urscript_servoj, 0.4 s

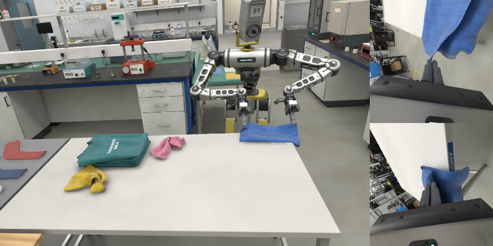R joints 54 19 -89 113 8 -85 173, 437 15 859, 72 13 -68, -67 -12 -73, 2. L joints 59 75 -102 136 2 -69 9, 387 291 858, 72 13 -68, -67 -12 -73, 2. Torso joints 417. Base. Camera 1900 124 1571, -86 -28 -42, -27 96 -8
servoj([0.9382, 0.3385, -1.5564, 1.9635, 0.1323, -1.4911, 3.0151]) # right
rq_move(250) # right
servoj([1.0333, 1.3057, -1.7828, 2.3756, 0.0289, -1.1979, 0.1638]) # left
rq_move(251) # left
set_torso([0.417])
set_base([0.000, 0.000, 0.0000])

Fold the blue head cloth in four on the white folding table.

servoj([0.8933, 0.3449, -1.5537, 1.9742, 0.0695, -1.4948, 3.0096]) # right
rq_move(248) # right
servoj([0.9952, 1.2967, -1.8035, 2.3776, -0.0600, -1.2161, 0.2111]) # left
rq_move(255) # left
set_base([0.000, 0.000, -0.0004])
